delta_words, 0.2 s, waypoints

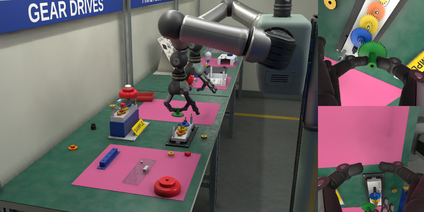R 169 507 1740, 0 100 0, 96 0 -28, 24, tips 0 -22 129, 23 102 129, 0 20 130, -23 103 129. L 79 539 1523, 0 100 0, -98 0 -20, 8, tips 0 16 129, 23 -82 144, 0 -10 131, -23 -82 143. Base. Camera 642, 0 32 95, 100 1 0

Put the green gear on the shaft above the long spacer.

R right 0 tipaway 0 open 1t500500500i500501500m500500500r500500500 L right 27 down 3 away 19 cw 7 close 8t500496499i500502500m500506498r500503501 B500500500
